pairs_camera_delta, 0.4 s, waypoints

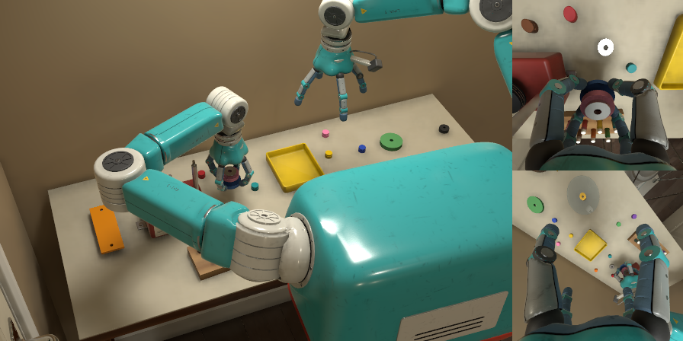R 158 -161 1461, 0 70 71, -96 20 -19, 126, tips 0 -73 123, 72 0 123, 0 72 123, -72 0 123. L -60 17 1600, 1 70 71, 42 -65 64, 45, tips 0 29 123, 29 0 122, 0 -30 122, -30 0 123. Base. Camera 1230, 0 -70 -71

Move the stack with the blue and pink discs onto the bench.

R: position x=+0 y=+0 z=+0 | L: position x=+4 y=+41 z=+44 rotation rx=+0.2 ry=+0.0 rz=+0.0 grip=-15 thumb thumb_x=+0 thumb_y=-8 thumb_z=-2 index index_x=-11 index_y=+0 index_z=-4 middle middle_x=+0 middle_y=+11 middle_z=-3 ring ring_x=+12 ring_y=+0 ring_z=-4 | base forward=+0 left=+0 turn_left=+0.0
